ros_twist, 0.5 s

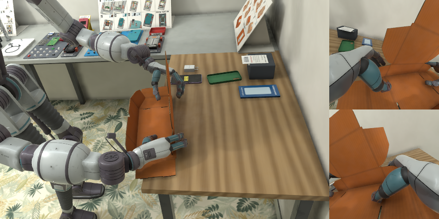R 625 -219 770, 25 83 -50, 95 -12 28, 85, tips 38 6 152, 29 111 155, 6 111 154. L 616 32 795, 9 -76 -64, -99 -4 -10, 68, tips 22 -14 153, 30 -102 154, 6 -102 155. Base. Camera 748 -985 1531, -12 77 -62, 99 6 -11

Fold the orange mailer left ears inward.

right_twist: {linear: {x: 0.000, y: 0.000, z: 0.000}, angular: {x: 0.00, y: 0.00, z: 0.00}}
right_gripper: {position: 0.097}
right_thumb: {thumb_x: 0.010, thumb_y: -0.001, thumb_z: -0.001}
right_index: {index_x: 0.003, index_y: -0.001, index_z: -0.001}
right_middle: {middle_x: 0.000, middle_y: 0.000, middle_z: 0.000}
left_twist: {linear: {x: 0.036, y: -0.024, z: -0.020}, angular: {x: 0.20, y: -0.21, z: 0.31}}
left_gripper: {position: 0.068}
left_thumb: {thumb_x: 0.000, thumb_y: 0.000, thumb_z: 0.000}
left_index: {index_x: 0.000, index_y: 0.000, index_z: 0.000}
left_middle: {middle_x: 0.000, middle_y: 0.000, middle_z: 0.000}
cmd_vel: {linear: {x: 0.000, y: 0.000}, angular: {z: 0.000}}
